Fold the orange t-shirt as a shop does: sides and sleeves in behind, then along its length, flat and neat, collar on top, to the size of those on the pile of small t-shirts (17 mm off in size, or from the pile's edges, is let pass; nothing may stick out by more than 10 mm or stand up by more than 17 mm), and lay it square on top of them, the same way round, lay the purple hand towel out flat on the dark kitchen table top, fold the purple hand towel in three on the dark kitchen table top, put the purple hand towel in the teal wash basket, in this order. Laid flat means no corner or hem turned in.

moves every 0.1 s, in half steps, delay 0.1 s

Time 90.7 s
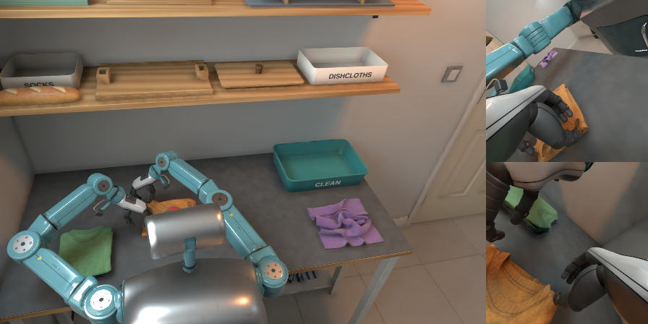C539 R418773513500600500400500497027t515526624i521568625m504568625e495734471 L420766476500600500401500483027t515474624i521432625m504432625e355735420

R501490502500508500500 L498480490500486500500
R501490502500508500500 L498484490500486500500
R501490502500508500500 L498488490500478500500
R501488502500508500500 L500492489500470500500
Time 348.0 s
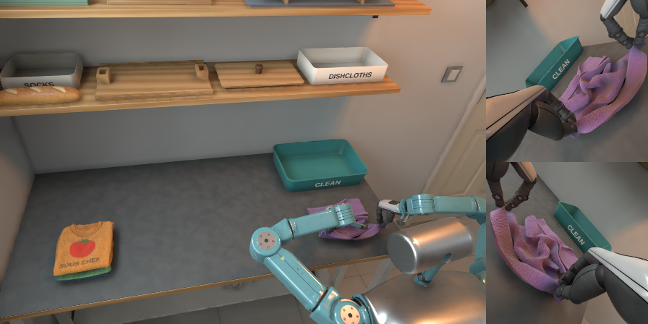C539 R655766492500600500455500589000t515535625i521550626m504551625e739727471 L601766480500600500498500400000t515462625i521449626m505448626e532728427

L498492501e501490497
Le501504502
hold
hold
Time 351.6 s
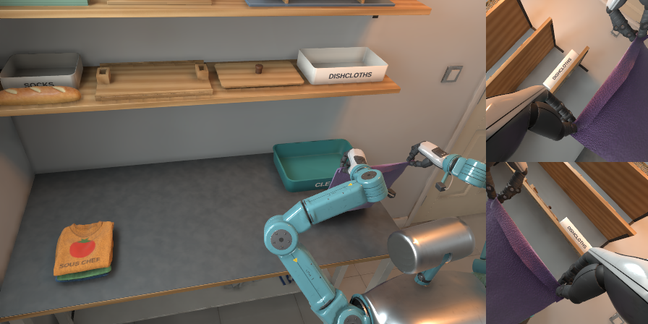C539 R657687492487581557459443571000t516536625i521551626m504551625e735700459 L597687478487581557494557418000t515462625i521449626m505447626e540697413

R502436493521502505500e482492502 L500436494518500504500
R502438495518500504500 L499438492518500504500
R502438493518500504500 L499440492518500504500e512492504
R501440491518500504500e487486494 L501440491518500504500e514492508
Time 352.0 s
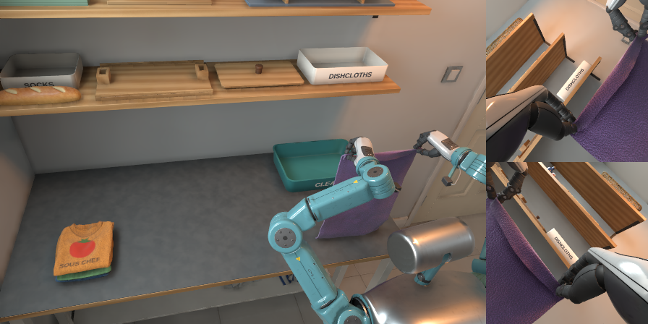C539 R657671491484571569461431561000t516536625i521551626m504551625e732696457 L597671477484571569492568427000t515461625i521449625m505447626e543694414

R501446491516500503500e482492502 L499446492516498503500
R502450493514500503500e485494501 L499448492516498503500
R502450493516500503500e488490496 L501450491517500505500e512492504
R502454493514500503500e489492498 L502456493514500503500e513498512
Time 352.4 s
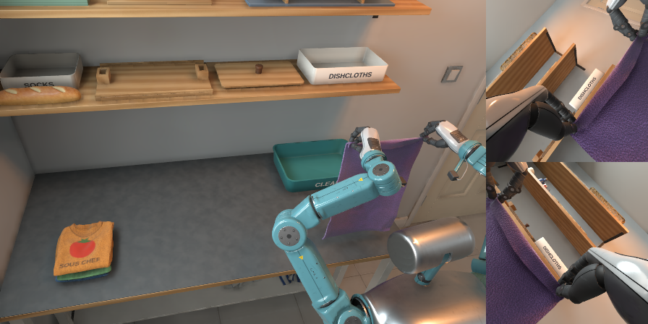C539 R657660490482563575463425554000t516537625i521551626m504551625e729694457 L597660476482563576491575435000t515461625i521449625m505447626e545692414

R500474496510500503500e490496502 L499474498507500502500e508500510
R499492498 L498492501503500501500
hold
hold
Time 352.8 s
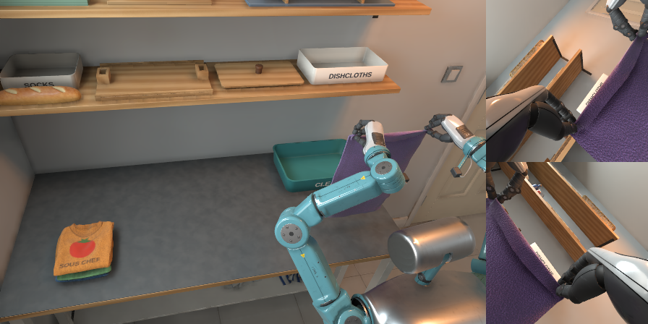C539 R657653489481557580464420549000t516537625i521551626m504551625e727693457 L597653475481558579489579440000t515461625i521449625m505447626e547692416

hold
hold
hold
hold
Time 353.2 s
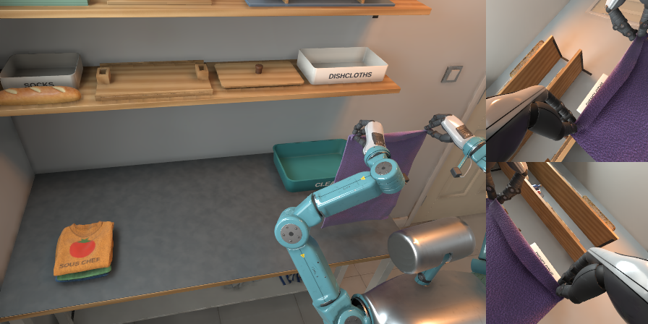C539 R657654489481557580464420549000t516537625i521551626m504551625e727693457 L597654475481558579489579440000t515461625i521449625m505447626e547692416

hold
hold
hold
hold
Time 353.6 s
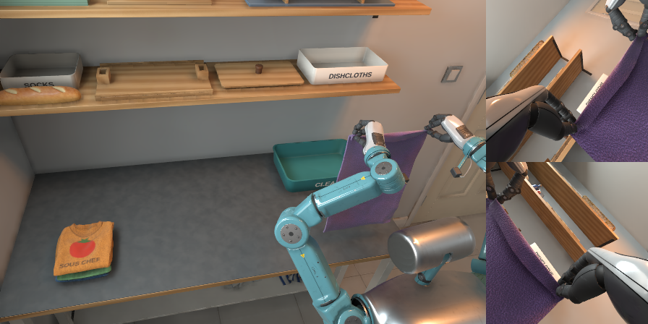C539 R657654489481557580464420549000t516537625i521551626m504551625e727693457 L597654475481558579489579440000t515461625i521449625m505447626e547692416

hold
hold
hold
hold
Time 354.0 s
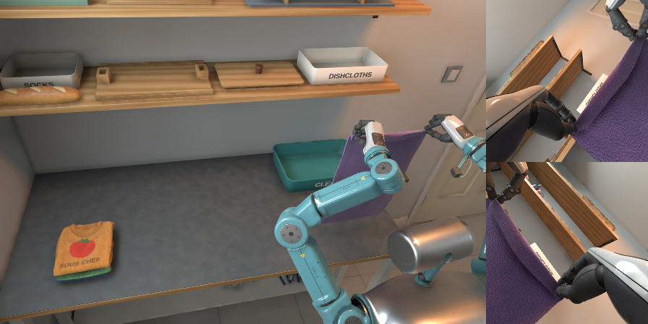C539 R657654489481557580464420549000t516537625i521551626m504551625e727693457 L597654475481558579489579440000t515461625i521449625m505447626e547692416

hold
hold
hold
hold
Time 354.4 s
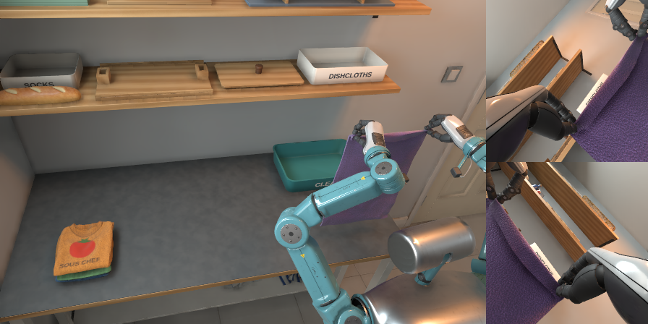C539 R657654489481557580464420549000t516537625i521551626m504551625e727693457 L597654475481558579489579440000t515461625i521449625m505447626e547692416

hold
hold
hold
hold
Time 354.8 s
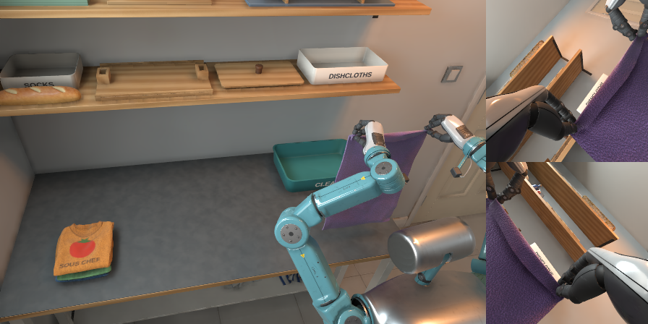C539 R657654489481557580464420549000t516537625i521551626m504551625e727693457 L597654475481558579489579440000t515461625i521449625m505447626e547692416

hold
hold
hold
hold
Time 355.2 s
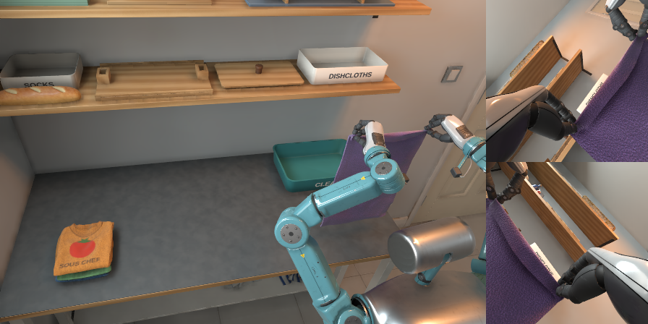C539 R657654489481557580464420549000t516537625i521551626m504551625e727693457 L597654475481558579489579440000t515461625i521449625m505447626e547692416

hold
hold
hold
hold
